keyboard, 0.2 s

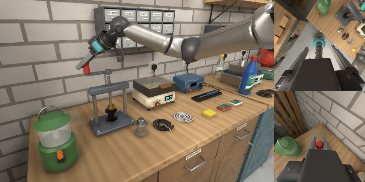R -229 153 631, -74 65 16, 22 0 98, 21. L -55 -65 315, 0 100 0, 24 0 97, 80. Camera 461, 0 39 92, 100 0 0

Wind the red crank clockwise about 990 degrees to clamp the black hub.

R> a7 w33 e7 x12 L> a1
